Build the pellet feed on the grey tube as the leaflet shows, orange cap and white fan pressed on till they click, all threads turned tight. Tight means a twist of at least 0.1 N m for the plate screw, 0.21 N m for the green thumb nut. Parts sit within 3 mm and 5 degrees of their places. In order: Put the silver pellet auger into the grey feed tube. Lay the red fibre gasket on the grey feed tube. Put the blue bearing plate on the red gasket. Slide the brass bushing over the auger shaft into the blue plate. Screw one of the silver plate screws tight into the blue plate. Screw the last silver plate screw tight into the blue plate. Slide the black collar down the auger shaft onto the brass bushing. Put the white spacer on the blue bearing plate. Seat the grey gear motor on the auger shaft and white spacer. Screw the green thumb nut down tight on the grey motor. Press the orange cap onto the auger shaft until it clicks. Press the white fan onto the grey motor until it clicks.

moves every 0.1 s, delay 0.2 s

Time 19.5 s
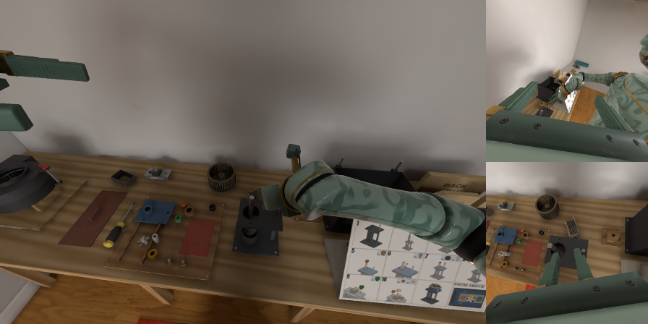C542 R521600326483580557596500528027e600572283 L451519298596516521521501402110e378576267

R548487489502490500500
R547487489502490501500
R547486490501490501500
R547487490501489501500
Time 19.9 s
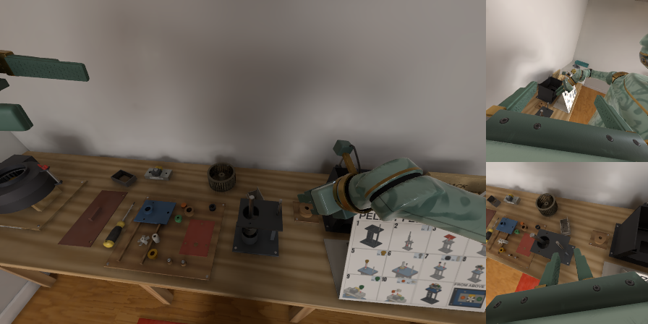C542 R542594321474579556591500542027e622565265 L451519298596516521521501402110e378576267

R544490492502489501500
R538494494502490500500
R527499497501492500500
R514505501501495500500
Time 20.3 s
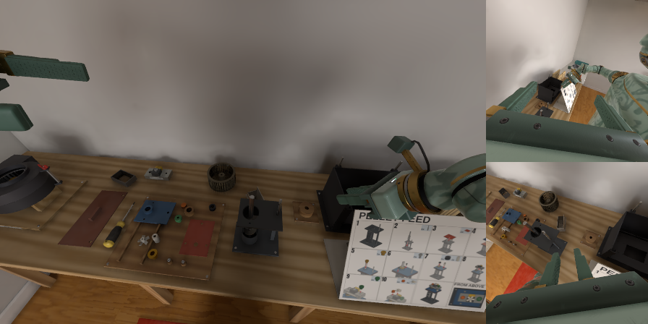C542 R561589317464577552583501556027e636553241 L451519298596516521521501402110e378576267

R505506502501497500500
hold
hold
hold
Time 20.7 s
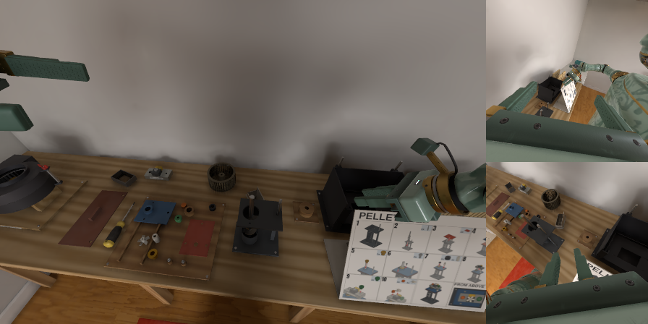C542 R569591317460577550578500562027e638549234 L451519298596516521521501402110e378576267

R499500500
hold
hold
hold
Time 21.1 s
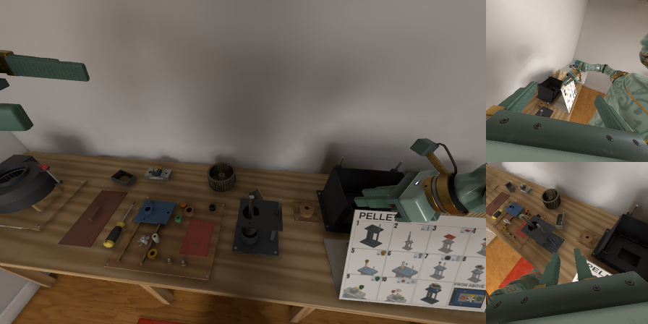C542 R569591317460577550578500563027e638549234 L451519298596516521521501402110e378576267

L502499499499501499500
L505498500496503497500e500500500
L507497500494505494500e499500498
L509495501491507491500e500501499
L511493502488509489500e501502501
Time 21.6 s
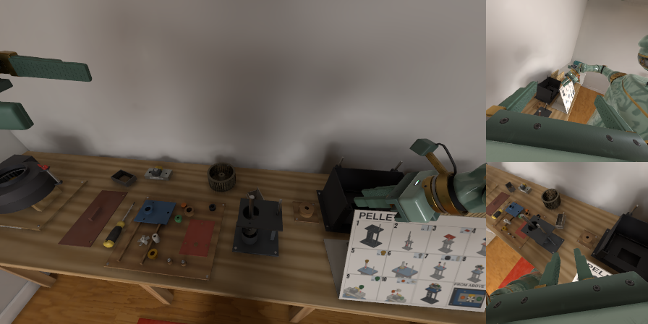C542 R569591317460577550578500563027e638549234 L452519298597515519519498402110e378576267

L512492505484509486500e501501499
L512491509480509484500e500502498
L511490515476508481500e500503497
L510491524471507479500e501503498
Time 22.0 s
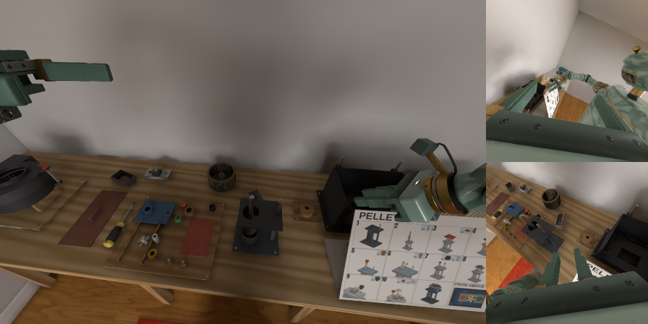C542 R569591317460577550578500563027e638549234 L457516299600501505505479402110e378577267

L507496535466505478500e501504497
L505505547460502478500e500504496
L504518559455499478500e500505495
L502537569450495480500e500505494
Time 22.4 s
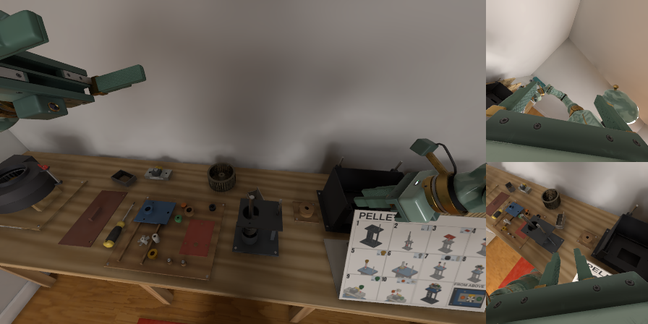C542 R569591317460577550578500563027e638549234 L461513310596472500483443420110e378578266

L500561576445491483500e499505493
L499590575441488487500e499504493
L497619567437485491500e499504492
L492641550435483495500
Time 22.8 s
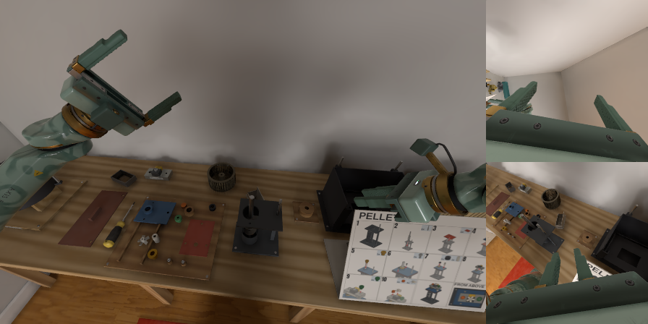C542 R569591317460577550578500563027e638549234 L462528338583455533462411474110e378579264

L486652531435481498500
R500500499 L480650514437478499500e505509499
L476638500441476500500e510512503
L477624488445476500500
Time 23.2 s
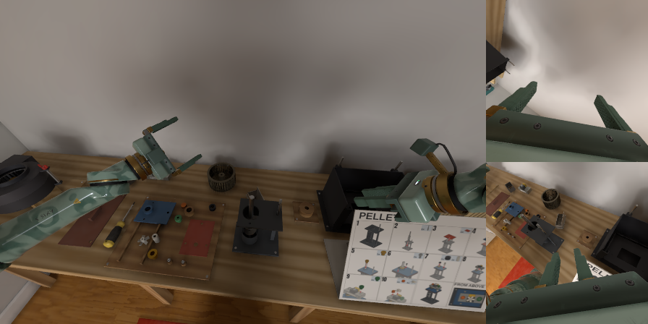C542 R569591317460577550578500563027e638549234 L459584361566500576449426544110e379582262

L480604480450475500500
L485584478455475501500e520514515
L491565480461476502500e523512520
L497546484467478503500e526511522
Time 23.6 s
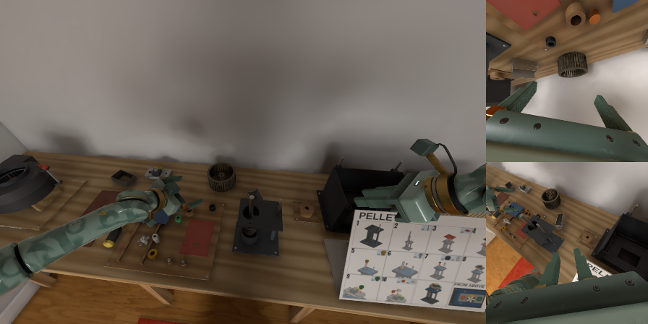C542 R569591317460577550578500563027e638549234 L449638358539560569426476563110e384588264

L503532487471479504500e528510523
L507521488475481504500
L508513489478484505500
L508508489481487505500
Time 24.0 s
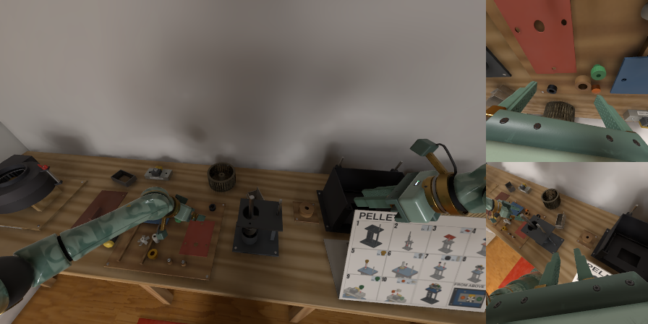C542 R569591317460577550578500563027e638549234 L448660350519590540408502540110e395593273

L508504490484489505500
L508501491486491506500
L507499493489493505500
L506498494491494504500
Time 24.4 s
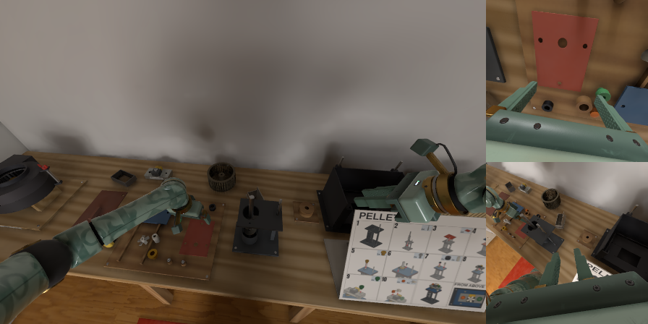C542 R569591317460577550578500563027e638549234 L452665346508599515402505519110e405595281

L504498495494496503500
L503498497496498503500
L501499498
hold
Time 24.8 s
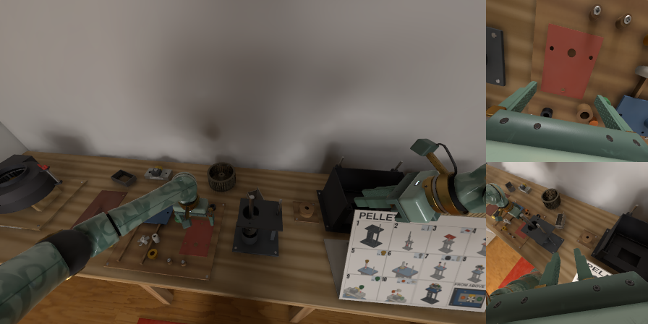C542 R569591317460577550578500563027e638549234 L454664343501600502400501509110e412594285

hold
hold
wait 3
L501504500
L503508499
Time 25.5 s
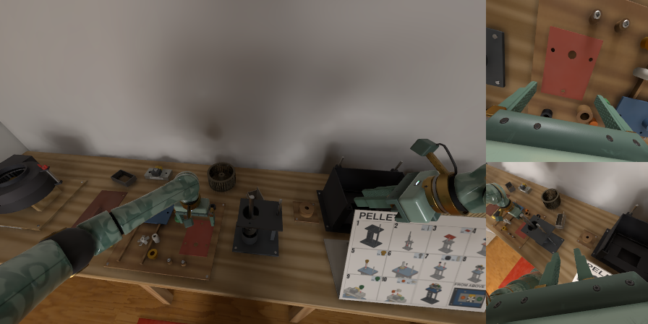C542 R569591317460577550578500563027e638549234 L455664343500600500400500509110e413594286

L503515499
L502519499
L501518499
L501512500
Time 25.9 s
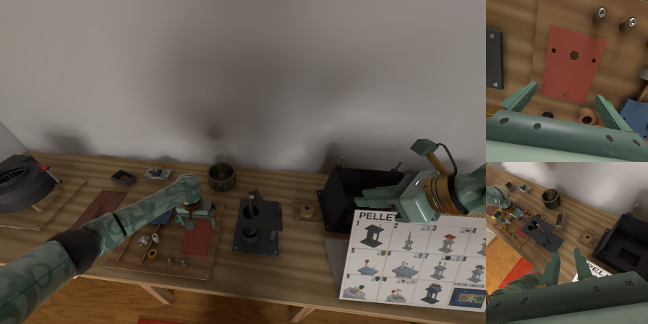C542 R569591317460577550578500563027e638549234 L456668343500600500400500508110e415595286

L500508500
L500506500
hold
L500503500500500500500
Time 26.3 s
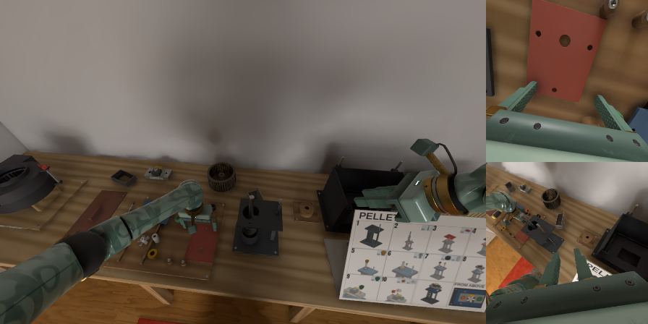C542 R569591317460577550578500563027e638549234 L456674343500600500400500509110e418597285

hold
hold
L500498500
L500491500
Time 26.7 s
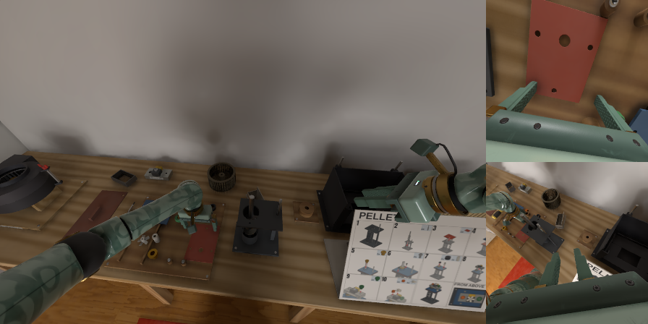C542 R569591317460577550578500563027e638549234 L456674343501600500400501509110e417597285

L500481500
L501475500
L508478501500501501500
L515485503
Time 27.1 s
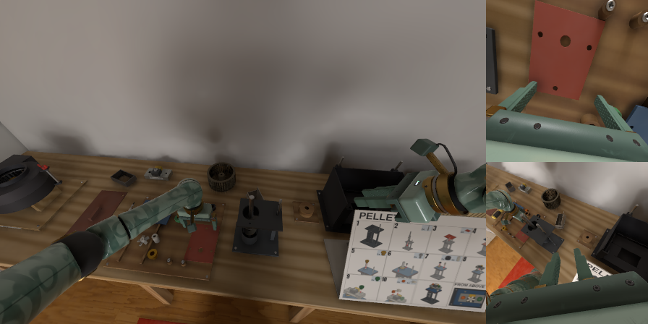C542 R569591317460577550578500563027e638549233 L456670343500600500400500509110e416596285

L516494503
L511500502
L505501500500501500500
hold
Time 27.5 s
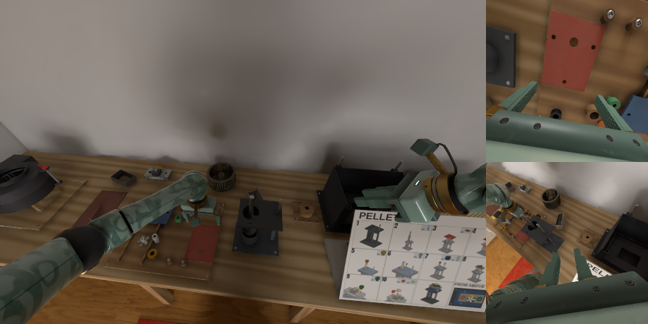C542 R569591317460577550578500563027e638549234 L461664344500600500400500510110e417595288

hold
hold
hold
L500504500
L500509501
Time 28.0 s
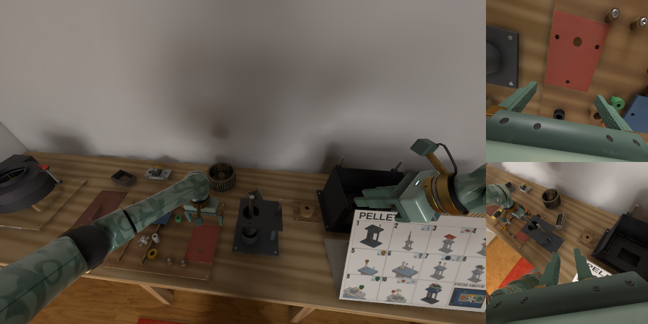C542 R569591317460577550578500563027e638549234 L462664344500600500401500511110e419595288

L500516501500499500500
L500520500
L500517500
L500512500
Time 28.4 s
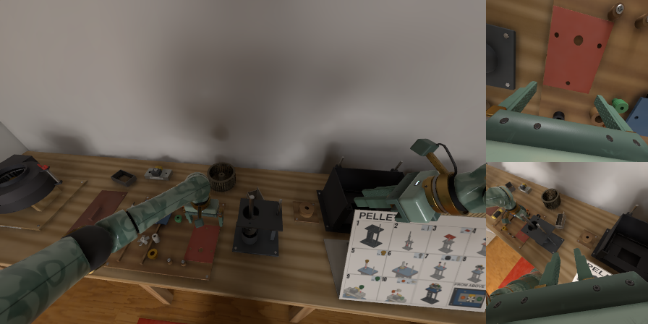C542 R569591317460577550578500563027e638549234 L462668344500600500401500510110e421596288

L500508500
L500506500
L500503500
hold
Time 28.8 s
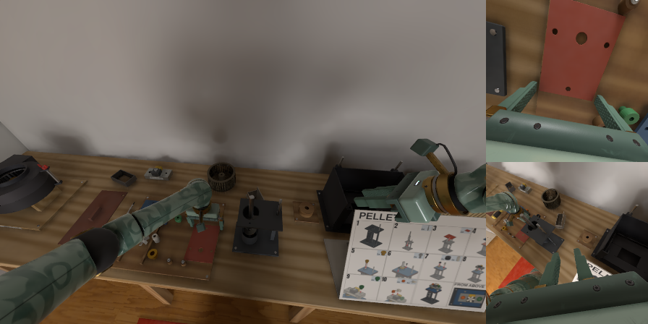C542 R569591317460577550578500563027e638549234 L462674344500600500400500510110e423597288

hold
L500501500500500500491
hold
hold
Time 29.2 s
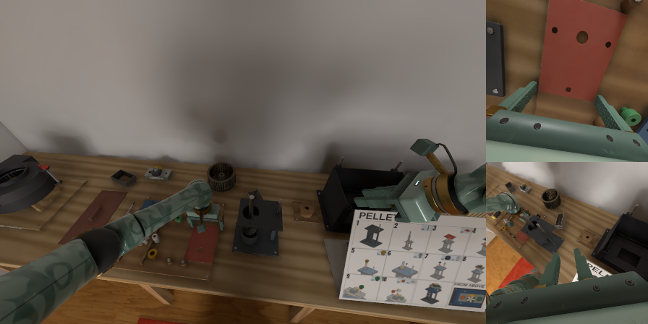C542 R569591317460577550578500563027e638549234 L462675344499600500400499510110e424597288

hold
hold
L498500500500500499496
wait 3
L498494500
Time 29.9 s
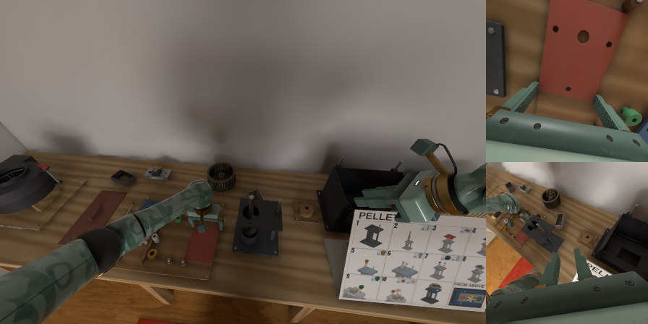C542 R569591317460577550578500563027e637549234 L463675344499600500400499510104e424597288

L498485500
L498470499499502499500
L498458499499504500500
L498450500500505500500
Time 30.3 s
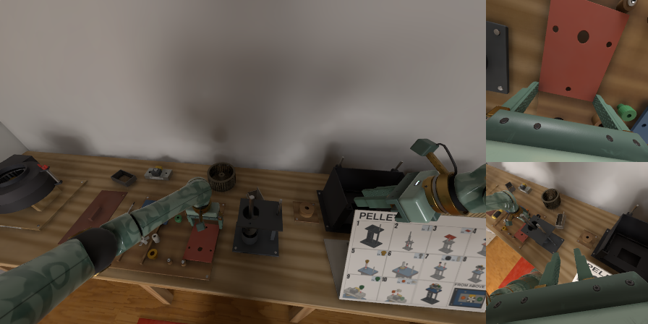C542 R569591317460577550578500563027e638549233 L462671344499600500401499510104e422597287

L497446500500507500500
L496445499499509500500
L496444499499511500500
L497443499499515501500
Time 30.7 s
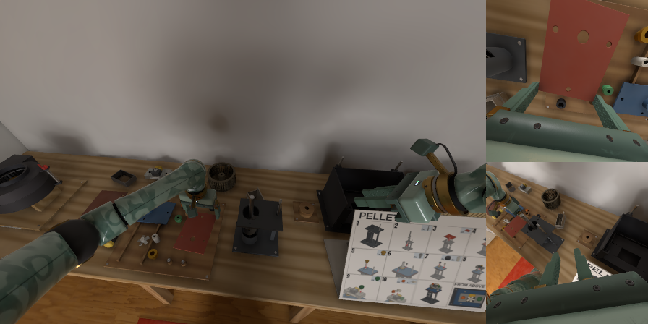C542 R569591317460577550578500563027e638549234 L461649344500600501402500519104e414592289

L500444498499519501500
L507447496499525500500
L516450494499531500500
L528457492500534500500
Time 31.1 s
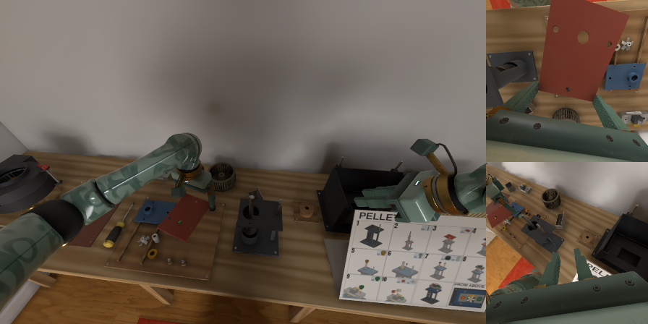C542 R569591317460577550578500563027e638549234 L461626344500600501409499542104e408582294

L540467491500535500500
L548477490499532500500
L552483490499529500500e542494516
L553488491500526500500e546498512
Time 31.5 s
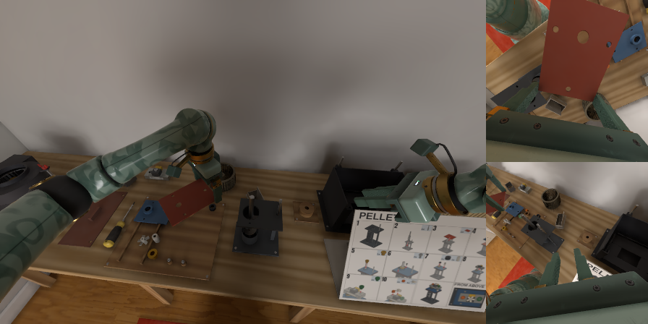C542 R569591317460577550578500563027e638549234 L475609340500600501440499580104e413573302

L554491491501524500500e548499508
L553494491501522500500e546495506
L553497491500521499500e546492504
L551500492500519499500e546497499
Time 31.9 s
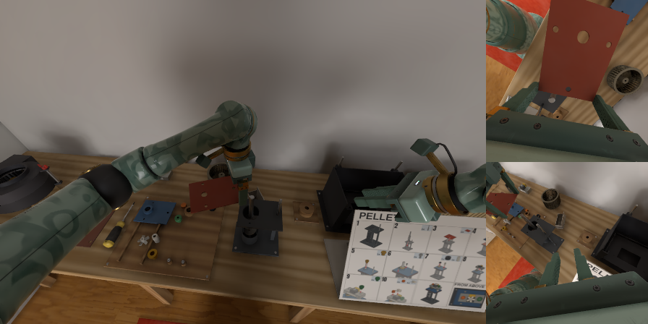C542 R569591317460577550578500563027e638549234 L498605337499600500475500597104e432571308

L545503493501517499500
L532507495501514500500
L517508497500509500500
L506506499500504499500
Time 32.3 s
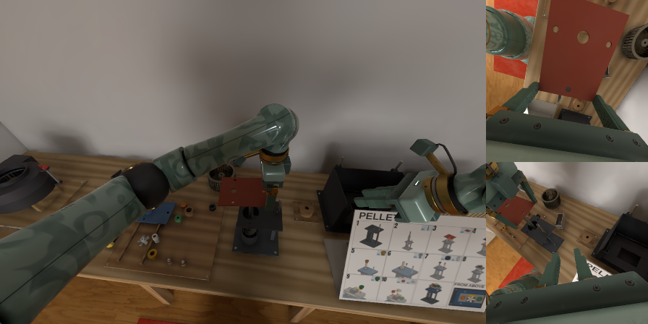C542 R569591317460577550578500563027e637549234 L518606334500600500502500600104e452569308

hold
hold
hold
hold
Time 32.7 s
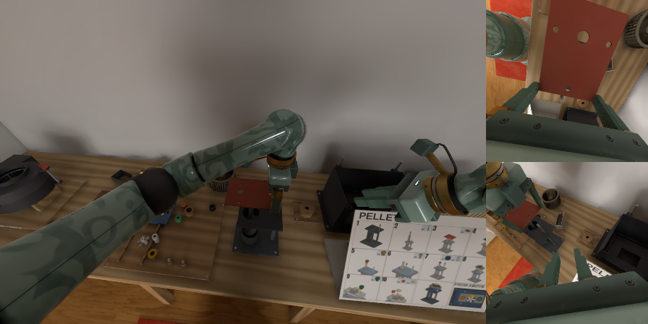C542 R569591317460577550578500563027e638549234 L521608333500600500508500600104e456571306

L503501498
L507503497
L509505496
L509505496
L507506497
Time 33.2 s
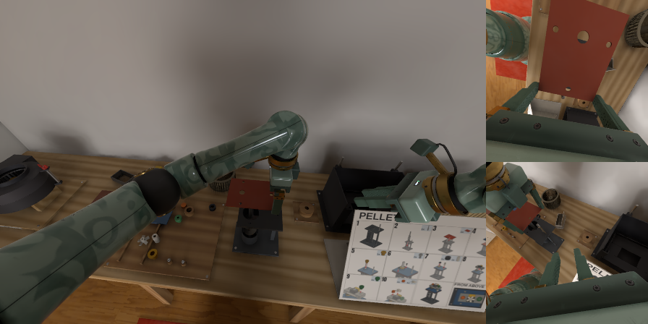C542 R569591317460577550578500563027e638549234 L522609333500600500508500600104e458571306

L502507499
L500507500
L500506500
hold
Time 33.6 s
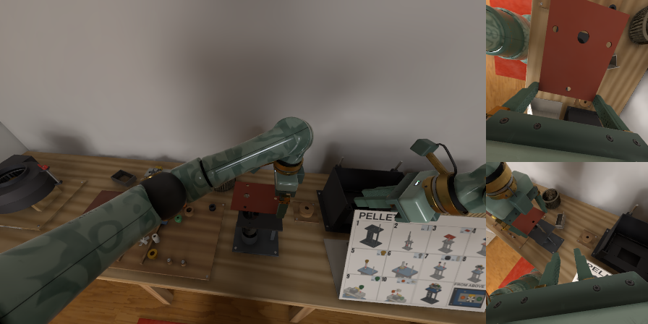C542 R569591317460577550578500563027e638549234 L525611332500600500508500600104e460573304

hold
hold
hold
L500503500
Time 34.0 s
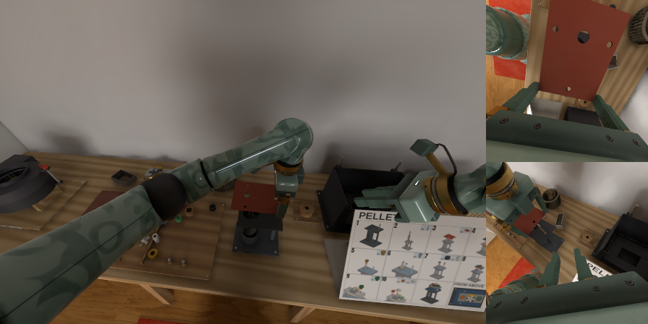C542 R569591317460577550578500563027e638549234 L525611332500600501508499600104e461573304

L499500500
L500496500
L500493500
hold
hold
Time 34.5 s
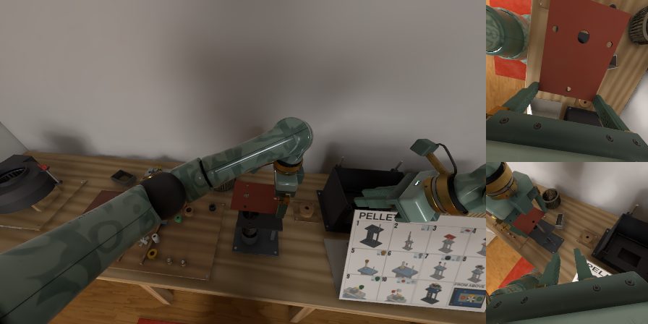C542 R569591317460577550578500563027e638549233 L525611332500600500508500600104e460572304

hold
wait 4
L500501499500499500500
L500503499500498500500
L500505500
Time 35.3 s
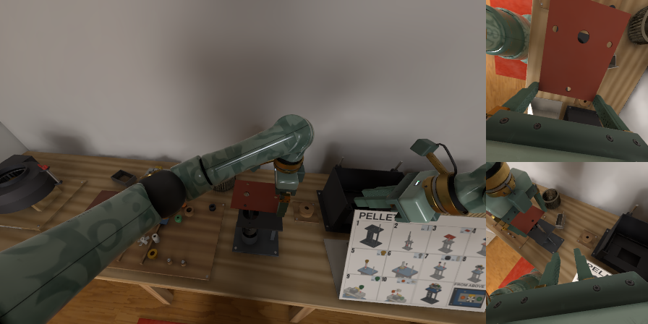C542 R569591317460577550578500563027e638549234 L525610332500600500508500600104e460572305

L500506500
L500505499
L500505499
L500506499
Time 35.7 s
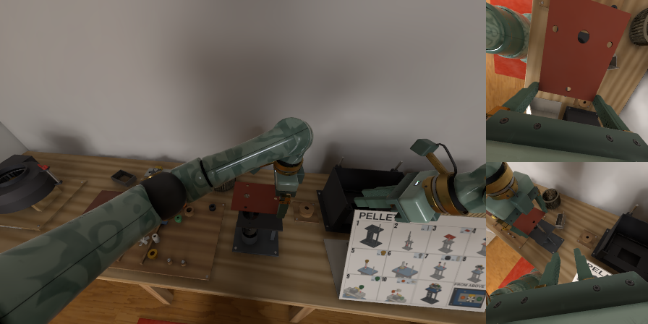C542 R569591317460577550578500563027e638549234 L525611332500600500506500600104e460572304

hold
hold
L500504499
L500502499
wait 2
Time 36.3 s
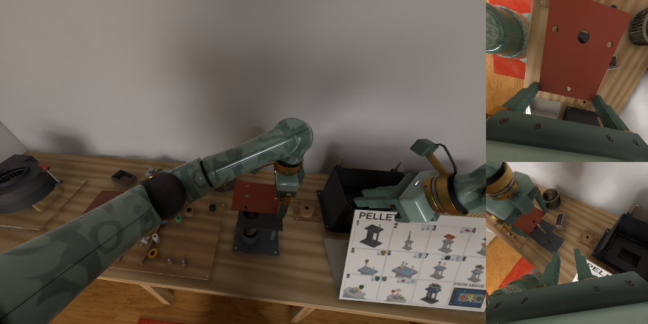C542 R569591317460577550578500563027e638549234 L525611332500600501506499600104e460572305

L499502499
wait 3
L500502498
hold
L501502498e503504497
L501502499
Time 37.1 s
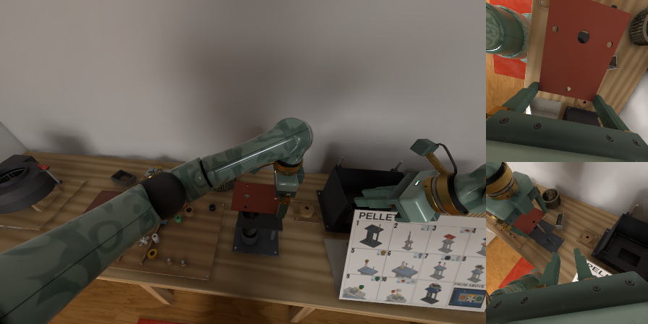C542 R569591317460577550578500563027e638549234 L525611332500600501506499600104e460572304

L501502500
L501502501
L500502502
L499502501
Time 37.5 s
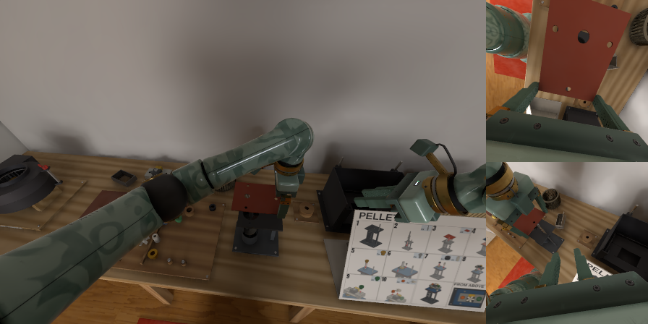C542 R569591317460577550578500563027e638549234 L526612332500600500506500600104e461573304

L497502501
L497502500
L497502499
L498502498
